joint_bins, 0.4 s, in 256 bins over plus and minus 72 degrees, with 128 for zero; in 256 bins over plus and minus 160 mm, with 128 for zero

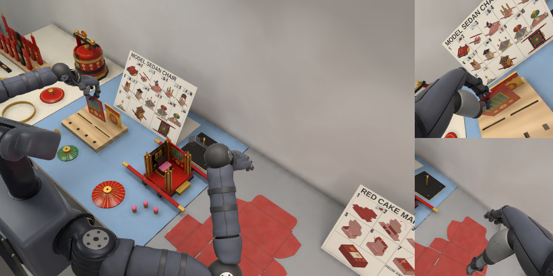R joints 74 59 -45 111 66 -95 40, 540 -300 372, 0 0 -100, 100 0 0, 96, tips 15 -12 123, 21 106 124, 4 106 125, -13 107 122, -28 104 102. L joints 72 75 -75 88 76 -50 16, 585 476 205, 2 0 -100, -100 1 -2, 1, tips 15 -37 124, 24 -54 125, 7 -52 125, -10 -42 56, -22 -41 51. Torso joints 741. Camera -124 -688 1353, 55 41 -73, 64 -77 6

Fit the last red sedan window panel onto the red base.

128 128 128 128 128 128 128 255 128 128 128 128 128 128 128 128 128 128 128 128 128 128 128 138 135 122 164 111 116 162 0 128 128 128 128 128 128 128 128 128 128 128 128 128 128 128 128
